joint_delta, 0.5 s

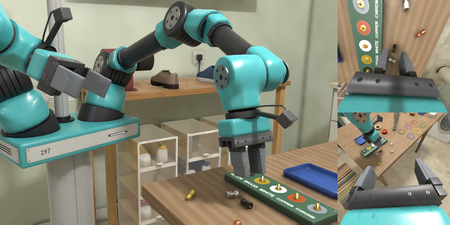R joints 16 18 118 113 29 17, 592 -274 248, 84 39 -38, 47 -87 16, 94. L joints -14 68 52 157 -51 4, 806 -51 80, 25 -8 -96, -34 -94 -1, 30. Camera 1116 -614 335, -67 71 -22, 72 69 0

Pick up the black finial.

L504522477511502490500
